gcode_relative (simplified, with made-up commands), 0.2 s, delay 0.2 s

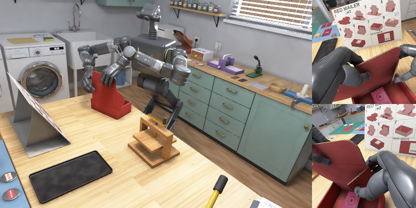R 505 -77 933, 2 82 -57, 100 1 5, 41, tips 15 14 124, 21 71 126, 4 70 126, -13 71 122, -28 74 109. L 506 3 997, 0 -37 -93, -100 8 -3, 0, tips 18 -40 125, 22 -56 126, 5 -54 125, -13 -52 123, -27 -51 109. Base. Camera 1421 884 1522, -77 -45 -46, -54 84 10

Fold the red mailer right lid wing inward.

T1 G91 G1 X0.9 Y-0.9 Z1.0 A0.1 B0.8 C0.5 S30.3
T1 M100 (thumb) -0.4 -1.3 -0.1
T1 M100 (index) 0.0 -4.1 0.0
T1 M100 (middle) 0.0 -4.1 0.1
T1 M100 (ring) 0.0 -3.4 0.0
T1 M100 (little) -0.1 -3.4 0.0
T2 G91 G1 X-1.0 Y11.4 Z4.4 A-3.4 B0.5 C-0.1 S17.4
T2 M100 (thumb) -1.1 9.4 -1.0
T2 M100 (index) 0.3 -9.3 -0.9
T2 M100 (middle) 0.1 -11.3 0.3
T2 M100 (ring) 0.0 -12.3 -0.8
T2 M100 (little) -0.5 -12.9 0.0
